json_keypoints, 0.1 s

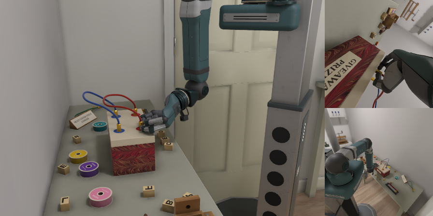R 212 561 921, 74 62 -24, -65 76 -4, 3, tips 15 34 105, 19 60 109, 7 45 63. Base. Camera -279 1175 1241, 52 -79 -32, -84 -55 -2
{"arm": {"points": [122.5, 486.5, 950.4, 219.3, 552.5, 921.9, 204.2, 570.1, 920.9], "thumb": [15.1, 34.0, 105.2], "index": [18.6, 59.7, 108.6], "middle": [6.6, 44.7, 63.0]}, "base": [0.0, 0.0, 0.000]}

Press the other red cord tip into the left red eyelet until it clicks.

{"arm": {"points": [123.0, 489.5, 959.2, 219.8, 555.6, 930.7, 204.8, 573.1, 929.7], "thumb": [14.5, 34.2, 105.3], "index": [18.6, 59.9, 108.6], "middle": [6.5, 44.7, 62.9]}, "base": [0.1, 0.0, 0.000]}
